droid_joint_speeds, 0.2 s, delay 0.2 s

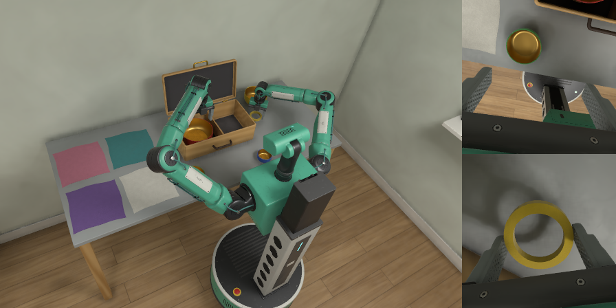R joints 114 42 -119 87 -72 78 -97, 658 -293 843, 1 1 -100, -70 -71 -1, 79. L joints 156 40 -118 98 139 -103 51, 448 226 1175, 0 0 -100, 0 -100 0, 110. Torso joints 442. Base. Camera -589 790 2293, 53 -40 -75, -50 -86 11

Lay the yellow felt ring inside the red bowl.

[0.30, -0.07, -0.02, -0.12, 0.23, 0.24, -0.08, 0.31, 0.00, 0.00, 0.00, -0.01, 0.00, 0.00, 0.00, 0.00, -0.003, 0.000, 0.000, 0.00]
